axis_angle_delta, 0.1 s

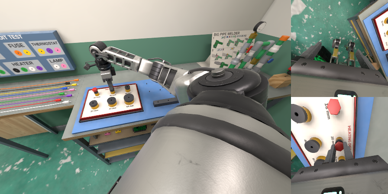R 525 -304 841, 0 0 -100, 82 -57 0, 25. L 361 135 1057, 0 0 -100, 0 -100 0, 110. Base. Head -53 46. Camera 89 -65 1215, 42 -56 -72, -80 -60 0

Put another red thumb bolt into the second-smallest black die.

right position: 0.0 0.1 0.2; gripper: 3.9
left position: 0.0 0.0 0.0
base: 0.0 0.0 0.0
head: 0.1 0.0
